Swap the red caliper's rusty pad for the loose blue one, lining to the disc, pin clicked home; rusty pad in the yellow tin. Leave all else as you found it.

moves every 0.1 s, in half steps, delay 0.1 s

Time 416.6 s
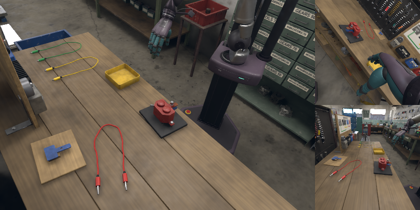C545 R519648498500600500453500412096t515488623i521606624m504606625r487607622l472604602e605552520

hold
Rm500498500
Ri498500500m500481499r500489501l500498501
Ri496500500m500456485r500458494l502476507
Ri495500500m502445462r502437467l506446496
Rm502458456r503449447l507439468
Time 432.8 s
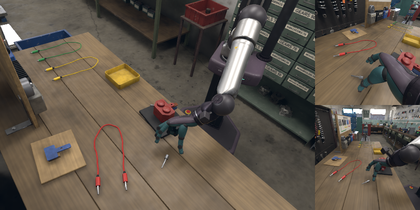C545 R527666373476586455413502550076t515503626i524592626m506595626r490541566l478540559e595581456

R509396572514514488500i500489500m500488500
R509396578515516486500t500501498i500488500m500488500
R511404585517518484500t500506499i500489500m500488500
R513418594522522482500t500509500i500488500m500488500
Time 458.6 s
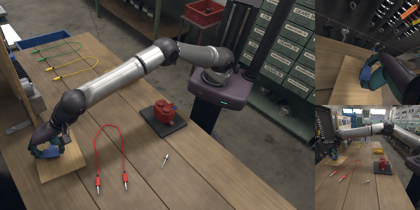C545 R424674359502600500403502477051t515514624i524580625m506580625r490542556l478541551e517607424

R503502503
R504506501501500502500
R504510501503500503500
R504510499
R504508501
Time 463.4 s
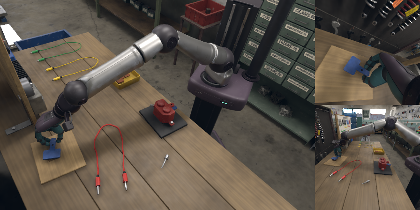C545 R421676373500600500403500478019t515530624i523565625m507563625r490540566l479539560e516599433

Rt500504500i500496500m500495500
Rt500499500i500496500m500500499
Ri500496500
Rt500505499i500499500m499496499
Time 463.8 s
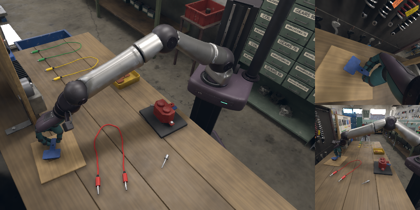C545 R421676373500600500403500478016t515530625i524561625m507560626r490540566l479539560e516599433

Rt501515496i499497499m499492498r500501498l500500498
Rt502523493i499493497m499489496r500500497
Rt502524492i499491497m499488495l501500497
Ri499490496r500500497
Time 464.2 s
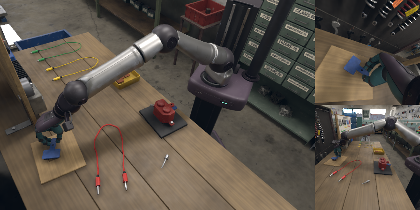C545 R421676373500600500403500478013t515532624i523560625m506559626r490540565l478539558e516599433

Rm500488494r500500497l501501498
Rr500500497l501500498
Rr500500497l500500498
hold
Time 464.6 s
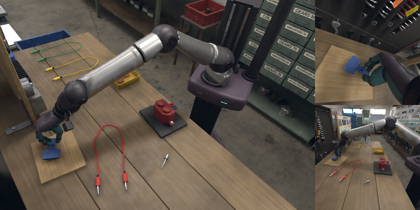C545 R421676373500600500403500478013t515532625i524560625m507559625r490540561l479540555e516599433

Ri498491497r500500497l500500498
R502496501
R502486501
R502474501r499501499l500501498
R502464501
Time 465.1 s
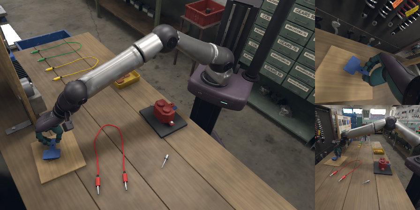C545 R421675373500600500403500478013t515532625i524560625m507559625r491540558l479540553e516598433

R501464502
R501474502r500501499l500501499
hold
hold
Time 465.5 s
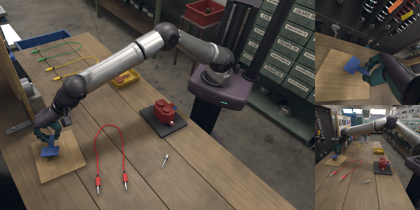C545 R421670373500600500403500478013t515532625i524560625m507559625r490541557l478541551e516597434

Rr500502499
hold
hold
R514492502499508502500
R527486502498520501500
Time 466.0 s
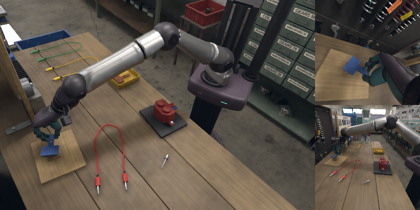C545 R421670373500600500402500479013t515532625i524560625m507559625r490543556l478542551e517596434

R539478502498530501500
R545476503498536499500
R549474505500540500500
R549474505500542500500
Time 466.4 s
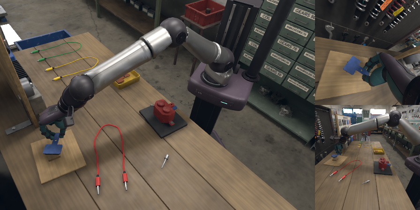C545 R427667373500600499400499495013t515532625i524560625m507559625r490543556l478542551e522592431

R549472505499542502500
R549472505499542502500
R551472505498542501500
R551474503498542499500
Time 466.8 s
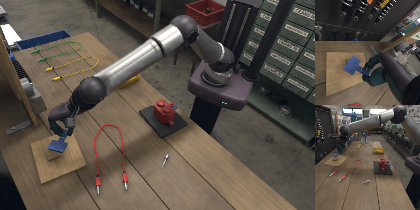C545 R435663374498600498402499519013t515532625i524560625m507559625r490543556l478542551e529586426

R551474503498542499500
R549474503500540500500e527492481
R549474505500540500500e524492484
R549474505500540500500e522496484
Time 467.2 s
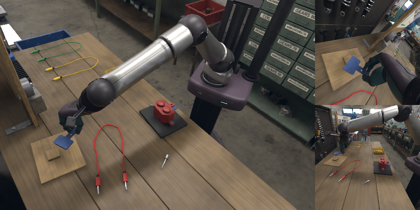C545 R444658374498600498411499545013t515532625i524560625m507559625r490543556l478542551e536583422

R549474505500542500500e524498482
R551474505498542501500e520498481
R551474505498542501500
R549474505498540499500
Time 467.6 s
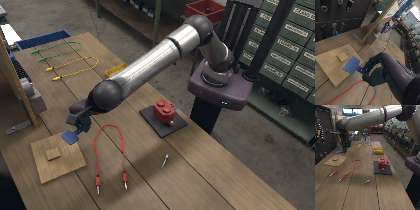C545 R453654374496600497425499566013t515532625i524560625m507559625r490543556l478542551e541582419

R542478505500536500500
R534482504500530500500
R522488503500520500500
hold
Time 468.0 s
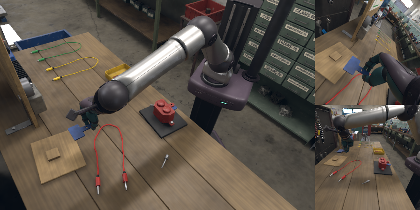C545 R459651375496600497438499578013t515532625i524560625m507559625r490543556l478542551e543582417

hold
R501498502
Ri499492497m498487494
hold
B497502500
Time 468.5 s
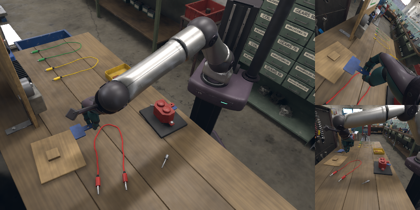C545 R459651375496600498439499579013t515532625i524560625m507559625r490543556l478542551e543582417

B489507500
B478514501
B466520501
B457526501
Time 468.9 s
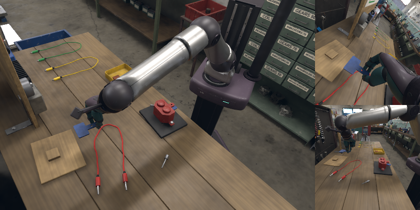C545 R465651378496600498439500579013t515532625i524560625m505559625r490543556l478542551e552582422

B451530501
B449532501
B448532501
B451530501
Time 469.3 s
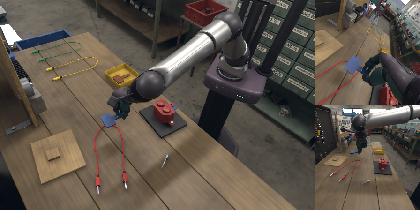C545 R485650390496600498439499579013t515532625i524560625m505559625r490543556l478542551e568582432

B456527501
B464522501
B474516501
B486508500
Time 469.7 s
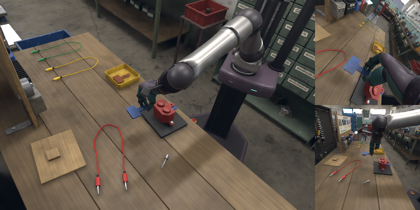C545 R507650402496600498439499579013t515532625i524560625m505559625r490543556l478542551e590583445

hold
hold
hold
hold
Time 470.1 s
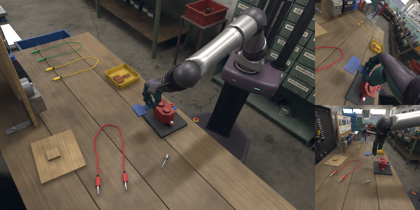C545 R508651403496600498439499579013t515532625i524560625m505559625r490543556l478542551e591583446

hold
R522492517
R542488532
R572488551
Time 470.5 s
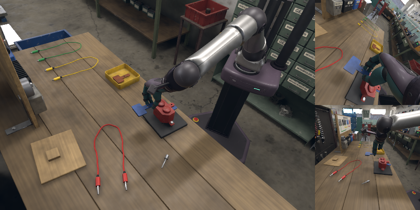C545 R509651404496600498439499579013t515532625i524560625m505559625r490543556l478542551e592581446

R591490566t500522492i498491497
R603496574
R608498577
R610498578501502498500
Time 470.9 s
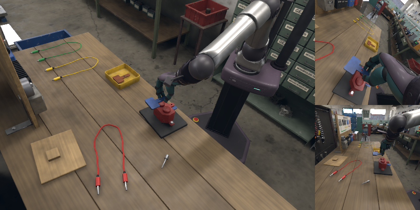C545 R522649413495600497438499579013t515532624i523560625m505559625r490543556l478542551e603569454

R608500577
R606506579
R601518573
R580550558
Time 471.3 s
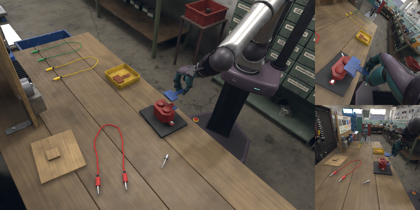C545 R543650428496600497439500579013t515532624i523560625m505559625r490543556l478542551e617557469

R555580540e504496507
R528592523
R513580512
R505552506
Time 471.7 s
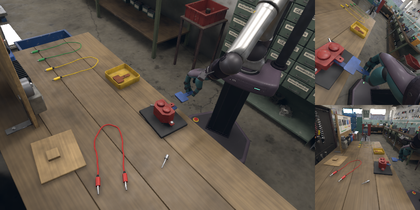C545 R551660434496600498439499579013t515532624i523560625m505559625r490543556l478542551e618557470

hold
hold
hold
hold
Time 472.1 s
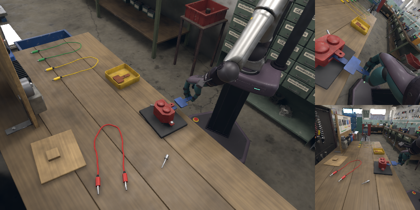C545 R552667434496600498439500579013t515532624i523560625m505559625r490543556l478542551e616559467

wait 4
R498498501
hold
R498500501
hold
hold
